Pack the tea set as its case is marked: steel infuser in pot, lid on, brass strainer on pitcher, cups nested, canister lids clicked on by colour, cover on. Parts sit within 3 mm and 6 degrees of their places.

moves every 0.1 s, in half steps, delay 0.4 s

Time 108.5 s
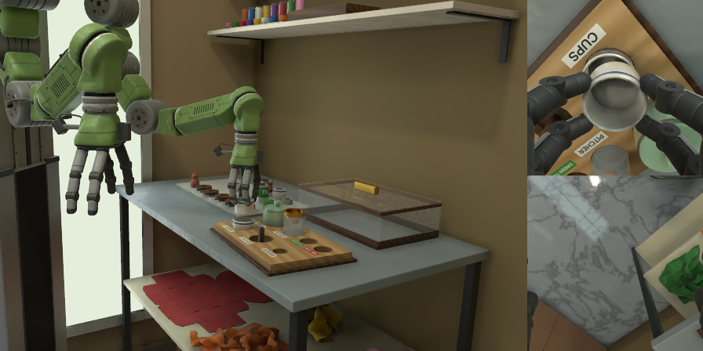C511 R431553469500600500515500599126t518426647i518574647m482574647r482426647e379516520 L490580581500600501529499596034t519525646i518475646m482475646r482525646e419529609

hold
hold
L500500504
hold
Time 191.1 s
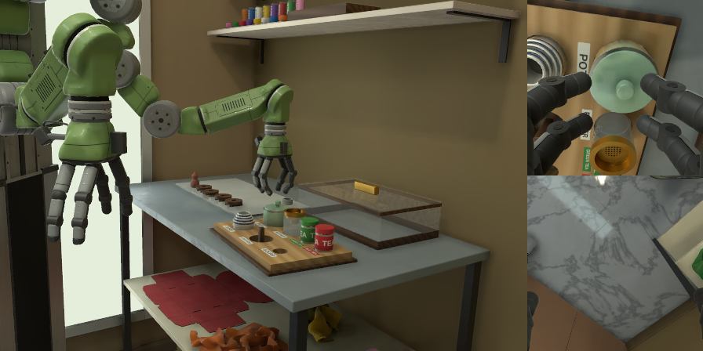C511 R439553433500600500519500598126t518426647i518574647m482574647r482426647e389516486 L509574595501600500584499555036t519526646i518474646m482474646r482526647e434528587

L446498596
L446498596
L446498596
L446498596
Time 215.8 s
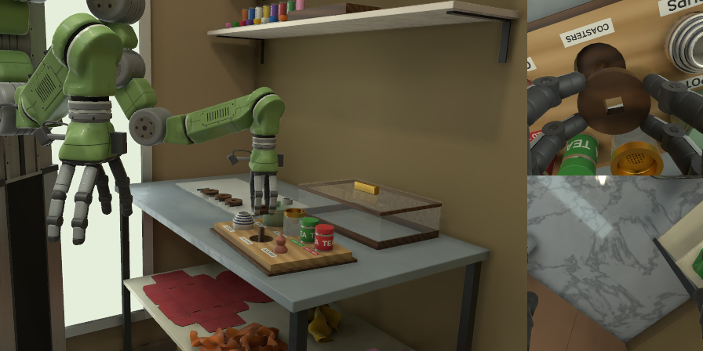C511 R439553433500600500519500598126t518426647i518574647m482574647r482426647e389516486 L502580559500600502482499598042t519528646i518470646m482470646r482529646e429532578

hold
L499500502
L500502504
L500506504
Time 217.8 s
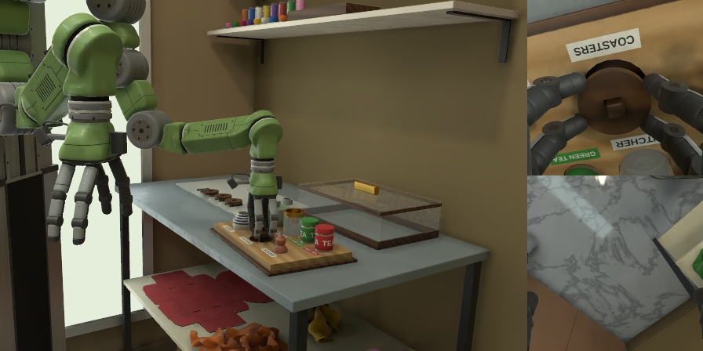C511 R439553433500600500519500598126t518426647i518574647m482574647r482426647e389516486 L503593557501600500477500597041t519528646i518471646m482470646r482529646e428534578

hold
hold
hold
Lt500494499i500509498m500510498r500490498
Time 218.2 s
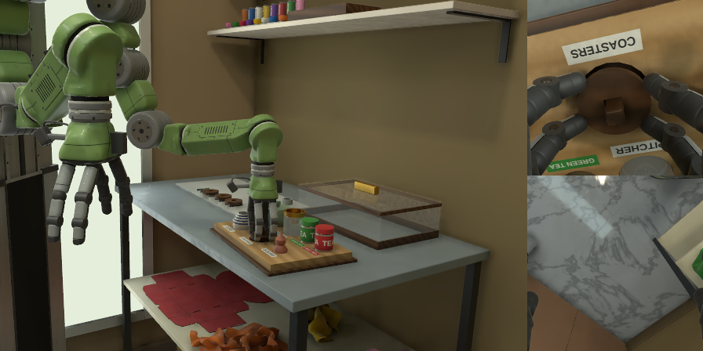C511 R439553433500600500519500598126t518426647i518574647m482574647r482426647e389516486 L503595557501600500477500597041t519528646i518471646m482470646r482529646e428534578

Lt500498499i500503499m500504499r500497499
Lt500501500i500499500m500499500r500501500
Lt500501500i500499500m500499500r500501500
Lt500502500i500498500m500498500r500502500
Lt500502500i500498500m500498500r500502500
Lt500507500i500494500m500494500r500506500
Lt499508500i500493500m500493500r500507500
Lt499507500i500492501m500493500r500507500
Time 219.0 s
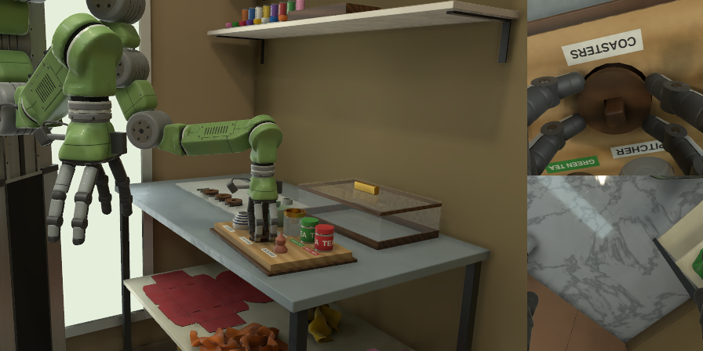C511 R439553433500600500519500598126t518426647i518574647m482574647r482426647e389516486 L503595557501600500477500597045t519529646i518469646m482469646r482531646e428534578

Lt500502500i500494501m500495500r500506500
L497498501i500495501
L497486501t500499500m500502500r500500501
L499466502500502500500r500498500
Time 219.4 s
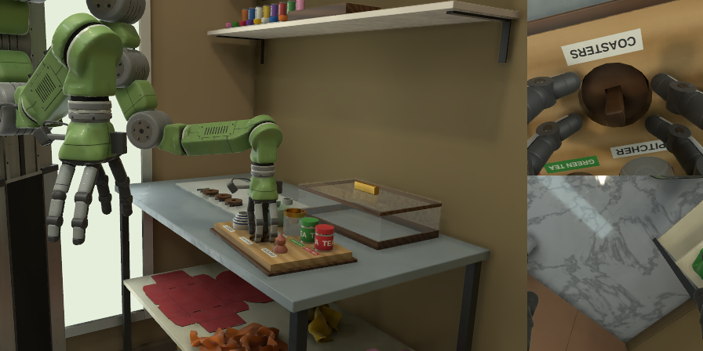C511 R439553433500600500519500598126t518426647i518574647m482574647r482426647e389516486 L503595557501600500477500597055t519536646i518465646m482464646r482534646e428534578

L499438509500506500500i500502500
L499420521500510500500i500504500r500498500
L504426551500514500500
L506448581501516503500
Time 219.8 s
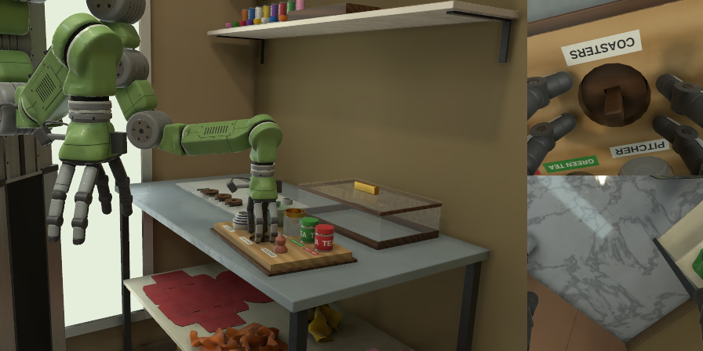C511 R439553433500600500519500598126t518426647i518574647m482574647r482426647e389516486 L502594557501600500477500597062t519538646i518460647m482460646r482540646e428534578

L507472600501518503500
L504488608502518501500
L498500611502518501500
L494504609502518501500
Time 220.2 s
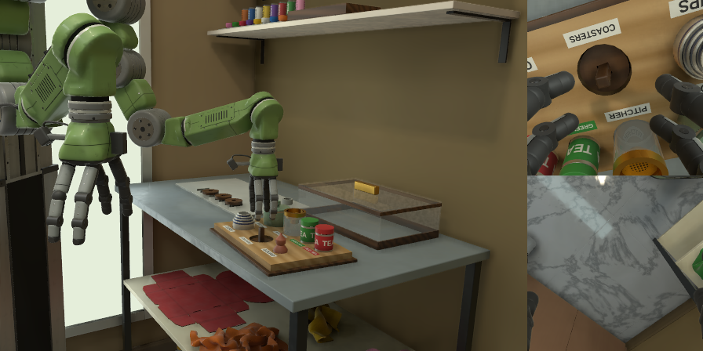C511 R439553433500600500519500598126t518426647i518574647m482574647r482426647e389516486 L503579564501600500486501599059t518537646i518462647m482462646r482537647e428532581

L490506609502518501500
L485506608503518499500
L482506606501518498500
L480506605500518500500
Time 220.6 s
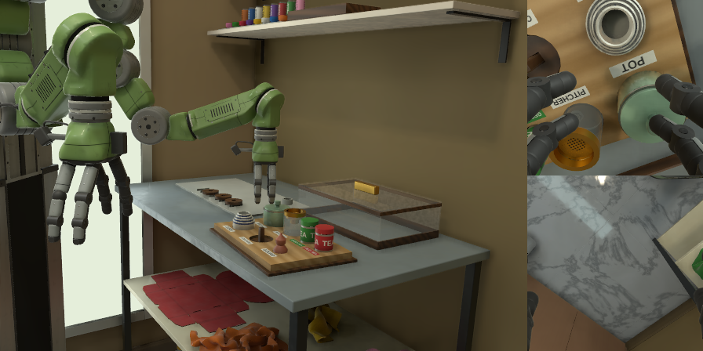C511 R439553433500600500519500598126t518426647i518574647m482574647r482426647e389516486 L503576584501600499498501600059t518537646i518463647m482462646r482537647e428532585

L476506605502518501500
L471506604503518499500
L465506603503518499500
L462506601503520499500
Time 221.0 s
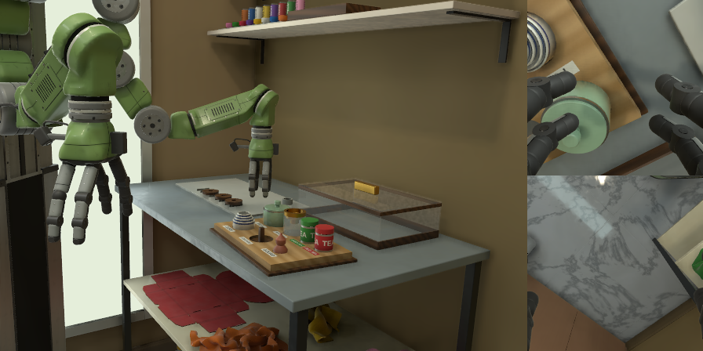C511 R439553433500600500519500598126t518426647i518574647m482574647r482426647e389516486 L500578607501600499511501599059t518537646i518463647m482462646r482537647e427531590

L457506598502518501500
L453504596502518501500
L449504595502518501500
L447506594503518499500
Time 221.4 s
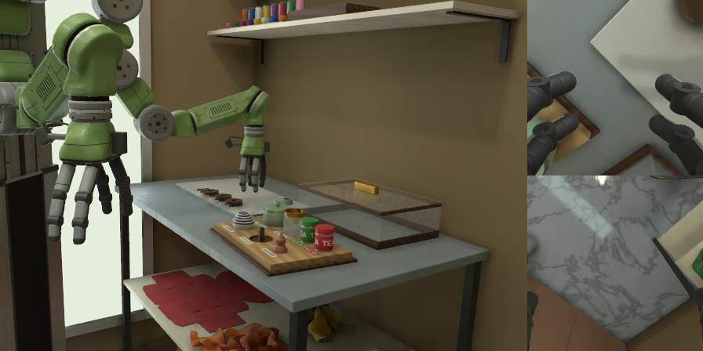C511 R439553433500600500519500598126t518426647i518574647m482574647r482426647e389516486 L494579630501600499525501597059t518537646i518463647m482462646r482537647e426531595

L445506590503518499500
L439506587502518501500
L435506587502518501500
L433510583502518501500
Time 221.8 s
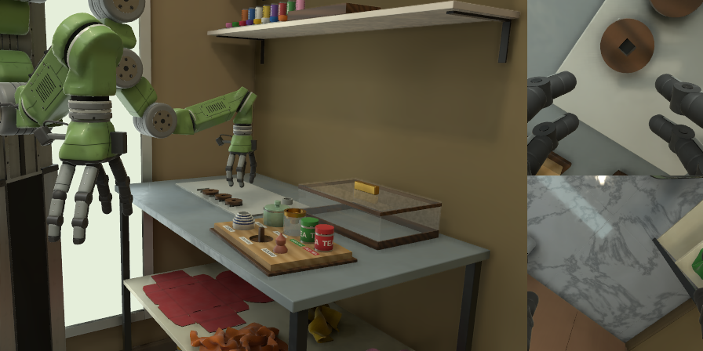C511 R439553433500600500519500598126t518426647i518574647m482574647r482426647e389516486 L484581651500600499538501592059t518537646i518463647m482462646r482537647e426529602

L434514577503518499500
L439518568503516499500
L455522547502510501500
L473520525502504501500
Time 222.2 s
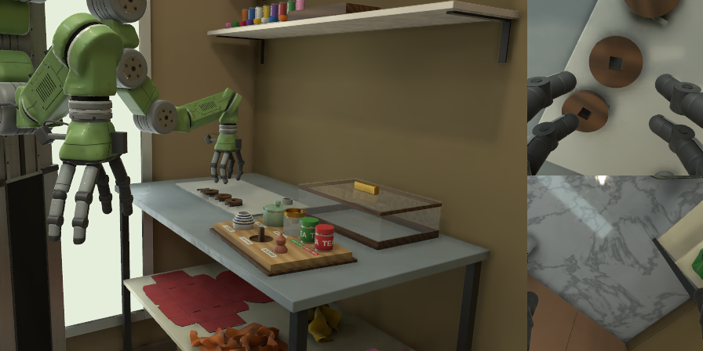C511 R439553433500600500519500598126t518426647i518574647m482574647r482426647e389516486 L469583672500600499552501585059t518537646i518463647m482462646r482537647e424527612

L488512509
hold
hold
hold
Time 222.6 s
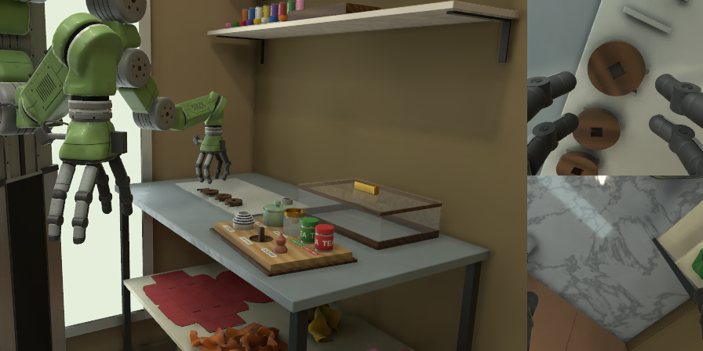C511 R439552434500600500519500598126t518426647i518574647m482574647r482426647e389516486 L458587684500600499560500580059t518537646i518463647m482462646r482537647e422526617

L498508499
L498520499
L498528499
L500532500
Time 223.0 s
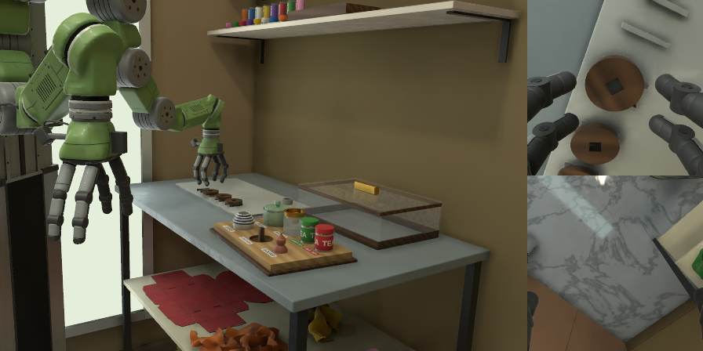C511 R439552433500600500519500598126t518426647i518574647m482574647r482426647e389516486 L457589686500600500560500580059t518537646i518463647m482462646r482537647e422526617

L499528497
L499520497
L498508499
hold
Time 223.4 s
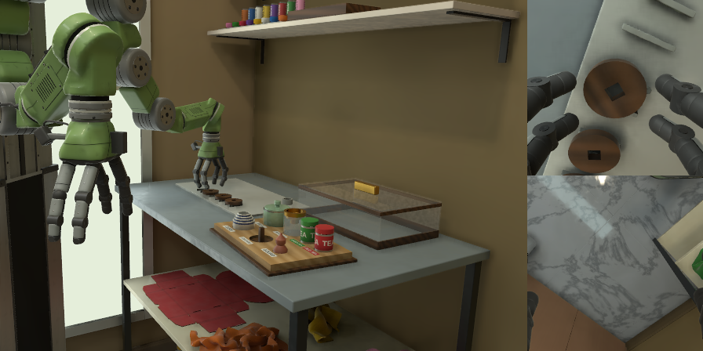C511 R439552433500600500519500598126t518426647i518574647m482574647r482426647e389516486 L457594686500600500560500580059t518537646i518463647m482462646r482537647e422527617

hold
Lt500495500i500505500m500505500r500495500
hold
Lt500495500i500505500m500505500r500495500
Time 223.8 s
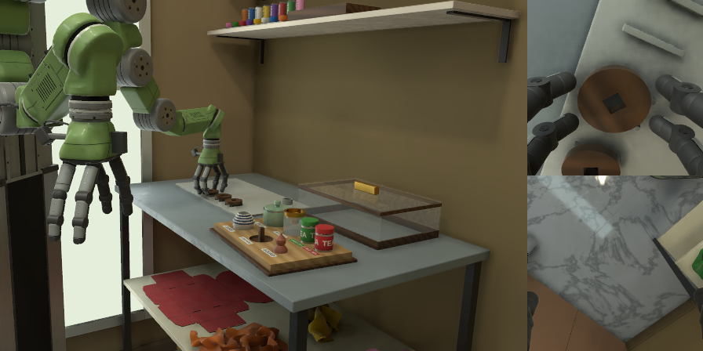C511 R439552433500600500519500598126t518426647i518574647m482574647r482426647e389516486 L457597686500600500560500580059t518537646i518463647m482462646r482537647e422527617

Lt500495500i500505500m500505500r500495500
Lt500495500i500505500m500505500r500495500
Lt500499500i500506500m500505500r500495500
Lt500499500i500502499m500501500r500498500
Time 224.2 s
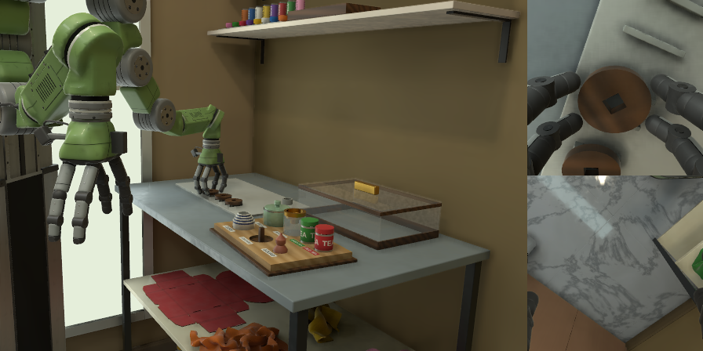C511 R439552433500600500519500598126t518426647i518574647m482574647r482426647e389516486 L457597686500600500560500580050t518533646i518467647m482467646r482532647e422527617

Lt500495499i500507498m500506499r500494498
Lt500491498i500512497m500511498r500488497
Lt500490497i500515496m500514496r500486496
Lm500513497
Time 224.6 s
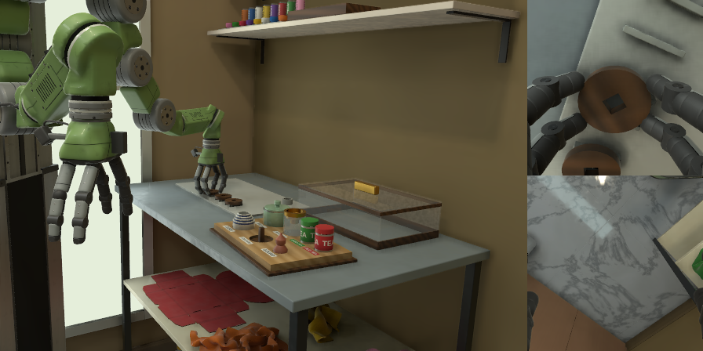C511 R439552433500600500519500598126t518426647i518574647m482574647r482426647e389516486 L457597686500600500560500580046t518531647i518470647m482470647r482530647e422527617

Lt500491498
hold
hold
L498484499
L503466495
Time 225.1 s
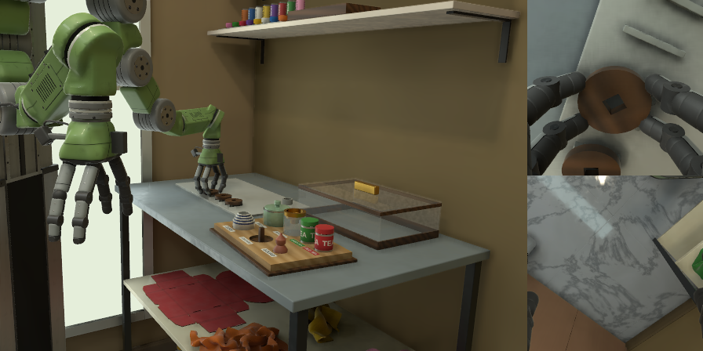C511 R439552433500600500519500598126t518426647i518574647m482574647r482426647e389516486 L457597686500600500560500580043t519529646i518471646m482471646r482528646e422527617

L520454475500498500500
L539452451500494500500
L555458433500490500500
L563470421500488500500
L563480417498488499500
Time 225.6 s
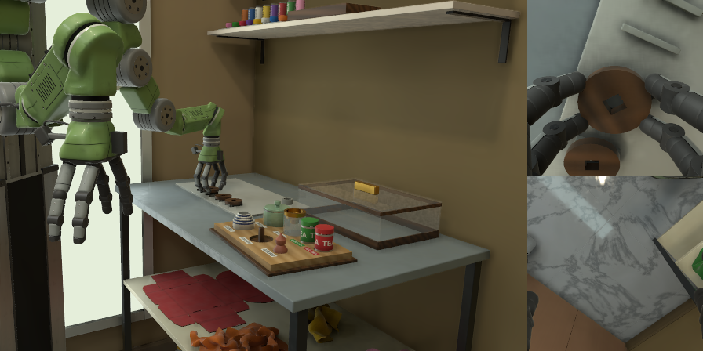C511 R439552434500600500519500598126t518426647i518574647m482574647r482426647e389516486 L457594686500600500560500580043t519529646i518471646m482471646r482528646e422527617

L561484416498488499500
L558486413497488501500
L553488410497488501500
L549486408498488499500
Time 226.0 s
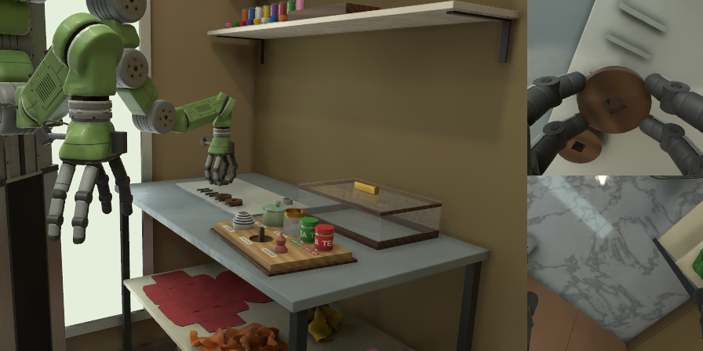C511 R439552433500600500519500598126t518426647i518574647m482574647r482426647e389516486 L469586673500600501555499584043t519529646i518471646m482471646r482528646e424528610

L546486406498488499500
L544486405498488499500
L541488403498488499500
L535488402498488499500
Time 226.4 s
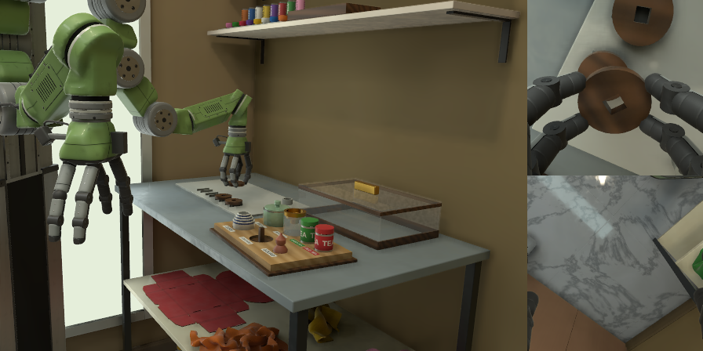C511 R439553433500600500519500598126t518426647i518574647m482574647r482426647e389516486 L482583654499600500547500588043t519529646i518471646m482471646r482528646e426529603

L530486401498488499500
L527486399498486499500
L525486398498486499500
L521486398498488499500
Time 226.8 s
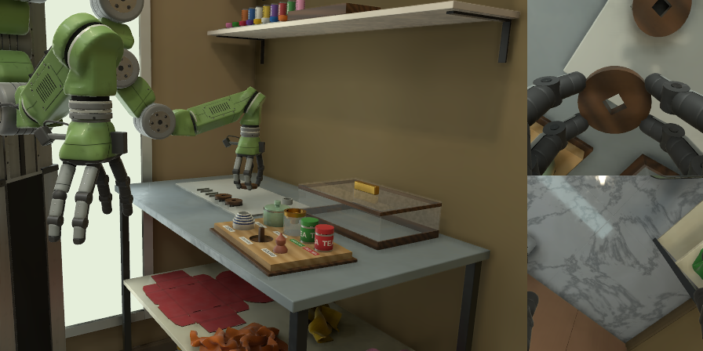C511 R439553433500600500519500598126t518426647i518574647m482574647r482426647e389516486 L494580631500600500538500593043t519529646i518471646m482471646r482528646e426530595

L516486397498488499500
L512486397498488499500
L507486396498488499500
L503488396498488499500
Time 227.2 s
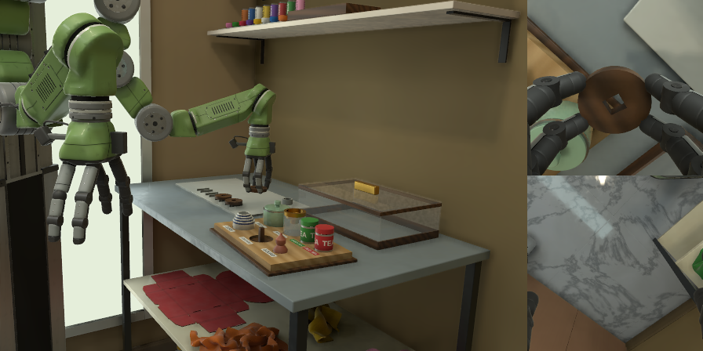C511 R439553433500600500519500598126t518426647i518574647m482574647r482426647e389516486 L499577612500600501529499596043t519529646i518471646m482471646r482528646e427530591

L501494395497488501500
L497504397497488501500
L495514401498488499500
L491532412498490499500
